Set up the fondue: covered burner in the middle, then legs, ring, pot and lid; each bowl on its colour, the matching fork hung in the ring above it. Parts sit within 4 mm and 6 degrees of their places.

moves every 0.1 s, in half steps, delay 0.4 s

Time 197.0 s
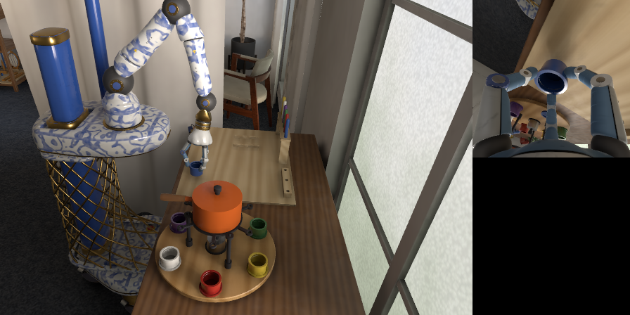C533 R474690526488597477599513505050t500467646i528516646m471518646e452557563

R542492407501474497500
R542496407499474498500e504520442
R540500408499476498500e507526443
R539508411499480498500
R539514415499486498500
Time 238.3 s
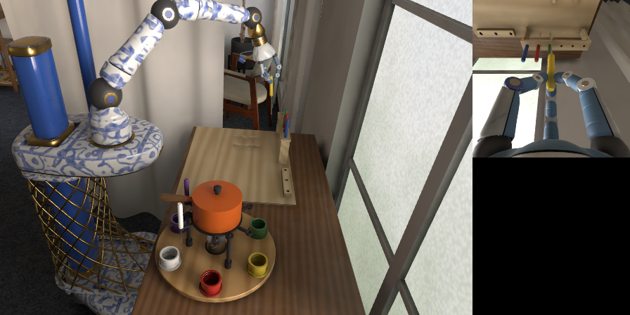C533 R543622591539592498551480584009t500486646i511507647m491505646e443560562

R495498472
R492498443
R485496411500502500500
R484498396501504502500
R483498388502506504500
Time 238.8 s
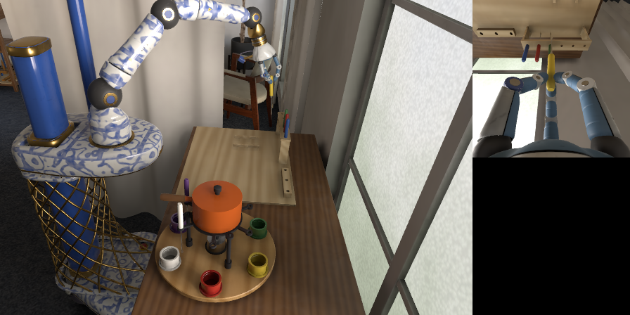C533 R543623590539592498551480584009t500486646i511507646m491505646e443559561

R483496388502510504500t501514493i487486490m508495495
R482496386502514504500t501513493m507495496
R483496388502514506500t501513493
R483498388502516506500t501513493i488487491m506496496
R484498386502516506500t501513493
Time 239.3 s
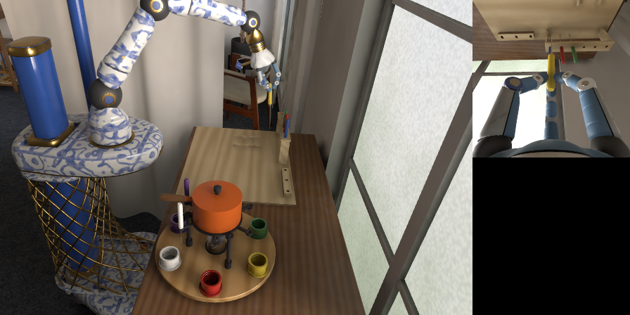C533 R539622563538592497555480581009t500486646i511507646m491505646e437550548

R483498388500516506500t501513493
R484496388500516506500t501513493m506496497
R484496386502518504500t501513493
R484498386502518504500
R483498388500516504500e510504477
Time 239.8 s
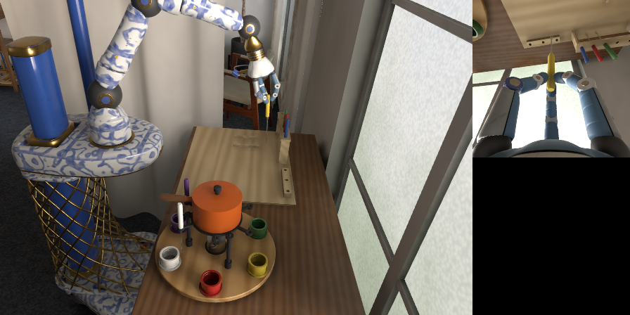C533 R535621533533594495566481573009t500486646i511507646m491506645e434546538

R484498388500516504500e514506477
R485498389502516504500
R484496386502518504500
R484496386500518504500
R484498388500516504500
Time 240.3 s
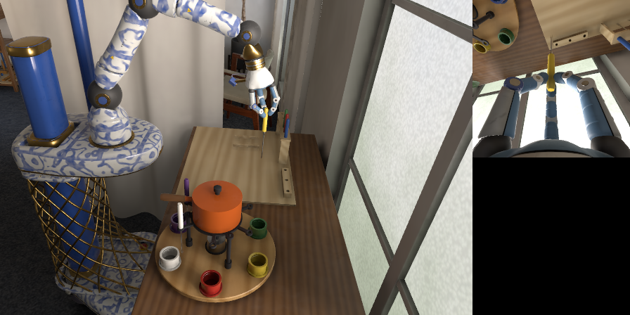C533 R530621503529595491577483562009t500486646i511507646m491506646e435546530

R484498388499516503500
R484498386499518503500
R485500389499518503500
R484500386499516503500
R484502388499512503500
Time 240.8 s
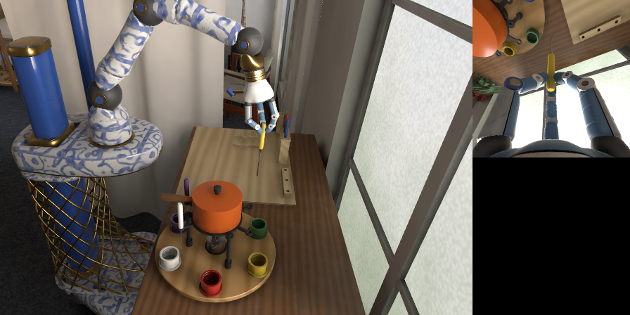C533 R526620473524596488586485549009t500486646i511507646m491506646e441550520

R482504386499510503500
R481508389498508501500
R479510396
R481512415499502498500t501514492i487486490
R484512440t501514492
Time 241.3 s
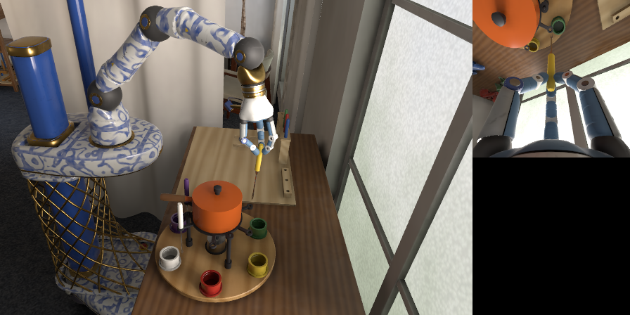C533 R522621443519597485592488537009t500486646i511507646m491506646e448559505

R491506467t501514492
Rt501513493
R500500500
hold
hold
